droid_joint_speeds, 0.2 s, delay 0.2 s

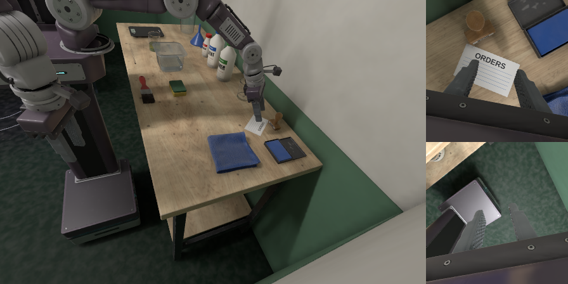R joints -44 47 83 0 50 -25, 381 126 153, 0 0 -100, 93 -36 0, 40. L joints 70 72 53 7 30 -27, 288 766 84, 20 38 -90, 76 -65 -11, 60. Torso joints 812. Camera 781 271 574, -58 36 -73, 37 92 15

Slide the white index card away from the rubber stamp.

[0.00, 0.00, 0.00, 0.00, 0.00, 0.00, 0.64, 0.08, 0.21, -0.01, 0.39, -0.40, 0.09, 0.46, 0.000]
